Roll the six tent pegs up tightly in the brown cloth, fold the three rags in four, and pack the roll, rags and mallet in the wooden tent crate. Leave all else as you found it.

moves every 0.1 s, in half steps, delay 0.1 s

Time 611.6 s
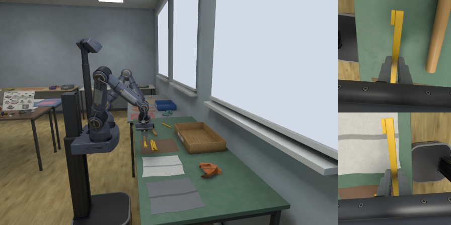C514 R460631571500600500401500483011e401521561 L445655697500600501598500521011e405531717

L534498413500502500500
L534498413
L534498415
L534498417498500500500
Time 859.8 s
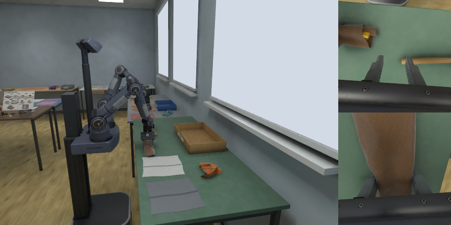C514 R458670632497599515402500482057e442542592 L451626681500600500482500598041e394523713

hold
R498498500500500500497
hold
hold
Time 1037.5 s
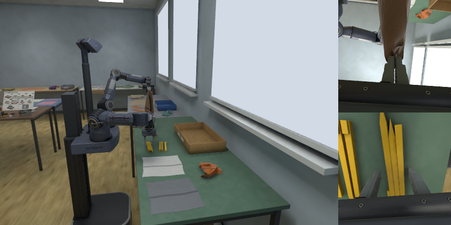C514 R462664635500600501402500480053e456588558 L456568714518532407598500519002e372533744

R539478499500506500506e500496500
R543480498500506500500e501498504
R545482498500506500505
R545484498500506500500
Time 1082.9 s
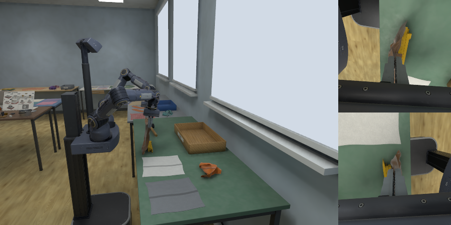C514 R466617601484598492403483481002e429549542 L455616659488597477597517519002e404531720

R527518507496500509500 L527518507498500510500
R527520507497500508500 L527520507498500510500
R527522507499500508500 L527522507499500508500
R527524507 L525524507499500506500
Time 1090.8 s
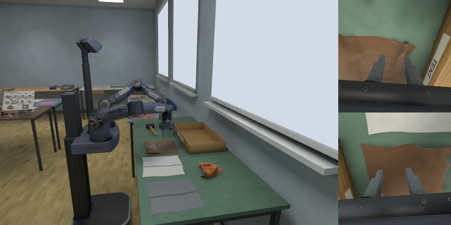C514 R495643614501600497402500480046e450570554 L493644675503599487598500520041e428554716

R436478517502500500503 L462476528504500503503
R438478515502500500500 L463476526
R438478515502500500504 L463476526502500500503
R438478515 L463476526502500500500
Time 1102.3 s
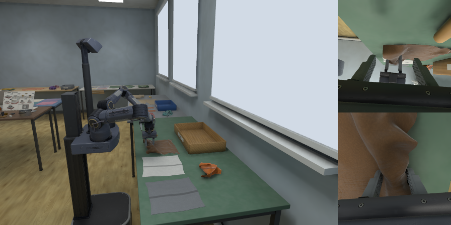C514 R462669633501600500402501480044e455577562 L449653689516559421598500520070e382575768

hold
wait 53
R498500498
R498500498500500502500
hold
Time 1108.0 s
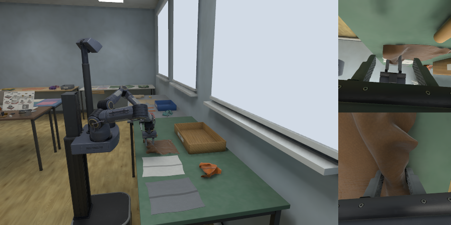C514 R462669633501600500402501480043e455577562 L449653689516559421598500520070e382575768

hold
L496498497500498500500
L484500485500488500500
L472502475500476500500
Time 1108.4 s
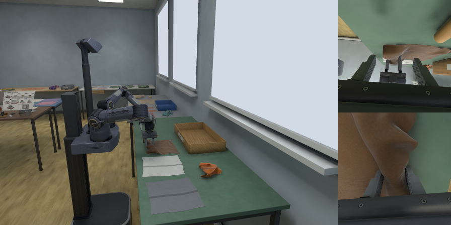C514 R462669633500600500402500480043e455577562 L449653689517559421598500521070e382575768

L465502469498468500500
L465502469498468500500
L467504470500470500500
L469504468500470500500
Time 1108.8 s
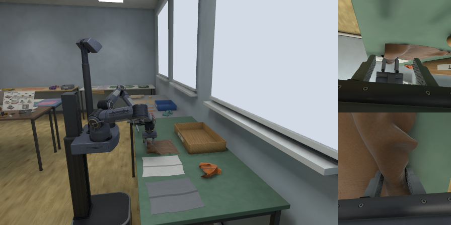C514 R462669633500600500402500480043e455577562 L442654683534558426591500542070e376574769

L474506465500468500500
L480508464500468500500
L486510465500468500500
L486510465500468500500
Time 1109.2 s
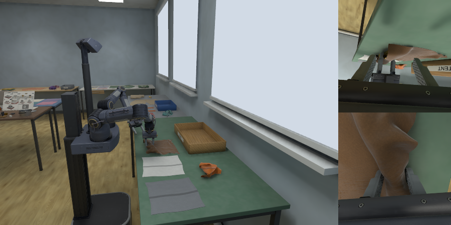C514 R462669633500600500402500480043e456577562 L437656676550558436579500562070e376577770

L486510465500468500500
L487510469502470500500
L491506482502482500500
L495502493
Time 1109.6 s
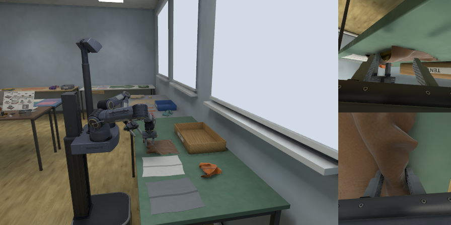C514 R462669633500600500402500480043e456577562 L434658669563558448563501577070e385590770

hold
hold
R498498498500500500510
R496490497
R494480497500500500512
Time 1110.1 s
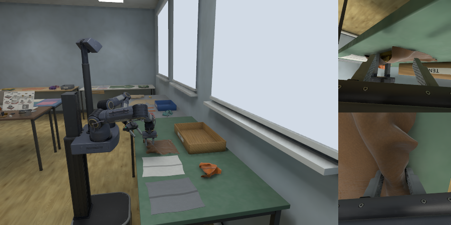C514 R462669633500600500402500480043e455577562 L434658669563558449563500578070e387593769

R496472499
R498470500500500500511
R498470500
R498470498500500498500
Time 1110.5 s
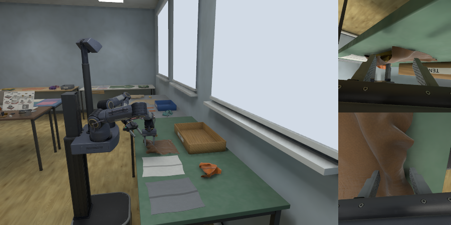C514 R461664633500600500402500480056e454574562 L434658669563558449563500578070e387592769

R500476490502500490500e489482484
R500486480503500482500e484482477
R503492474505502474500
R503494472505502472503
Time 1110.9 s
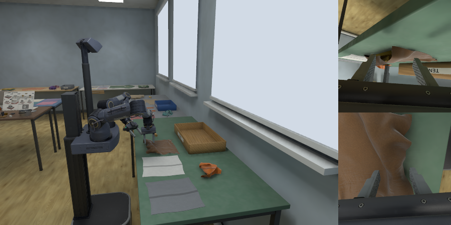C514 R462659631507600501402507480056e452569559 L434658669563558449563500578070e387592769

R503494470505500472500
R503498470505500474500
R502508478505500483500
R503520486503500494497
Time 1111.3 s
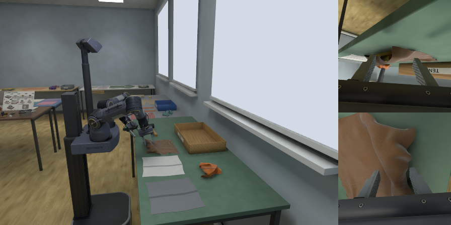C514 R463658625526596505405527481058e447564554 L434658669563558449563500578070e387592769

R502528488
R502526488e507528495
R499516492
R499504496500500498497
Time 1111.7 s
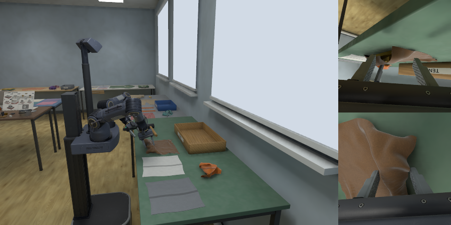C514 R463664622529596506406529482055e448568552 L434658669563558449563500578070e387592769

hold
R498498500
hold
hold
R498498500500498502497
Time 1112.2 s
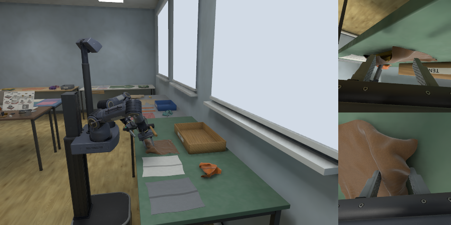C514 R464664622530595506406530482052e448569551 L434658669563558449563500578070e387592769

R496498499500498502508
R496498501500500500497
hold
R496500499
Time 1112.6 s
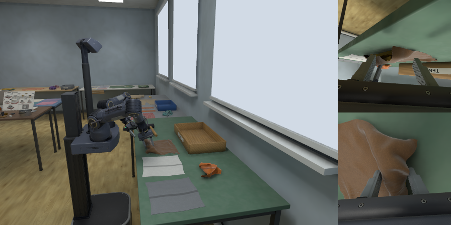C514 R463664622529596506406529481049e448568551 L434658669563558449563500578070e387592769

R494500499498500500508
hold
R496498499500500500497
R496498497
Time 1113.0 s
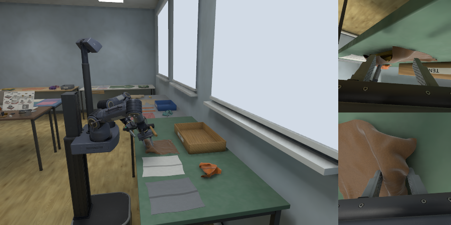C514 R463664622529596505406529481047e448568552 L434658669563558449563500578070e387592769

R494498497
hold
R496500499500500500497
hold
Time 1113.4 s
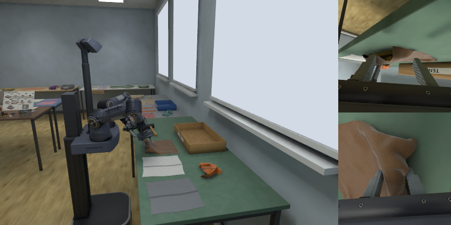C514 R462664622529596505406529481043e448568552 L434658669563558449563500578070e387592769

R496500499500500500497
hold
R498498500500500500497
hold
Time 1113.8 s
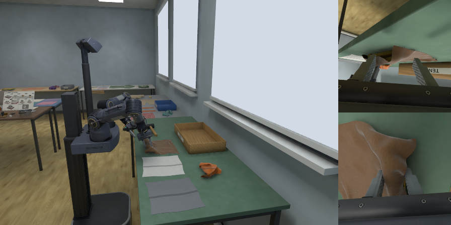C514 R462664622529596505406529481038e448568552 L434658669563558449563500578070e387592769

R500498500500500500497
hold
hold
hold
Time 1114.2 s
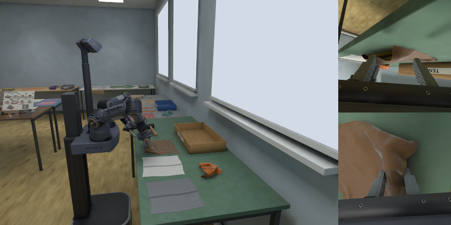C514 R462664622528596505406529481032e448568552 L434658669563558449563500578070e387592769

hold
R496498499
hold
R496498497500498498497
R496498497500498498508
hold
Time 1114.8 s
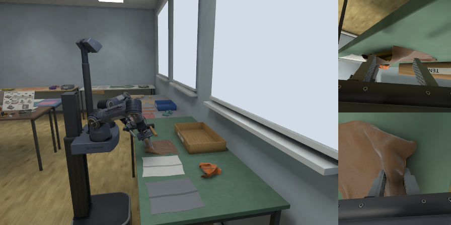C514 R461664622529596506406530480032e448568552 L434658669563558449563500578070e387592769

hold
R498500500500500500497
R496500499
hold
R496498499500500500508
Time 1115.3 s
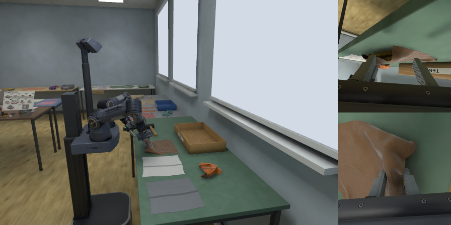C514 R461664622529596506407530480030e448568552 L434658669563558449563500578070e387592769

hold
hold
R498500500502500500497
hold
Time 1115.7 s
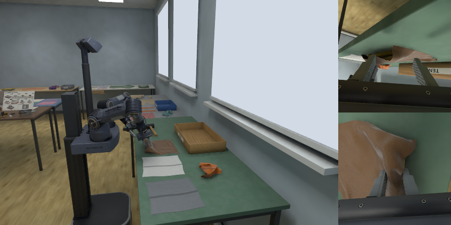C514 R461664622529596506406530480029e448568552 L434658669563558449563500578070e387592769

R498498498500500500500
hold
hold
hold
